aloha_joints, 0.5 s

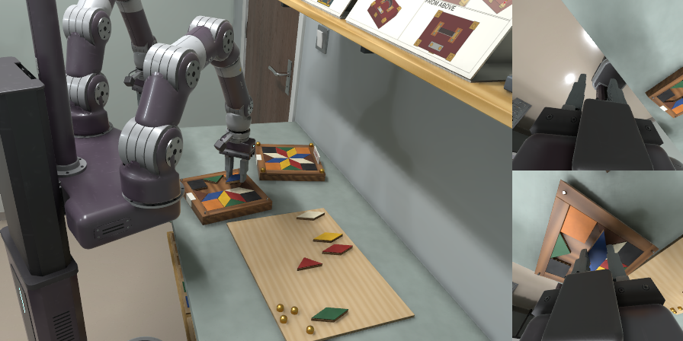R joints -28 31 35 83 -1 31 -2, 423 3 67, 0 -1 -100, 52 -86 1, 34. L joints 35 17 15 120 1 28 -18, 325 371 159, 1 0 -100, 30 -95 1, 42. Torso joints 773. Base. Camera -314 -972 756, 56 67 -48, 79 -61 6
[0.606, 0.289, 0.263, 2.094, 0.017, 0.485, -0.319, 0.45, -0.490, 0.538, 0.612, 1.452, -0.016, 0.542, -0.039, 0.36, 0.773, 0.000, 0.000, 0.000]

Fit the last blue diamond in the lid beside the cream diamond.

[0.606, 0.289, 0.263, 2.094, 0.019, 0.485, -0.321, 0.45, -0.507, 0.576, 0.617, 1.428, 0.001, 0.520, -0.078, 0.31, 0.773, 0.000, 0.000, 0.000]
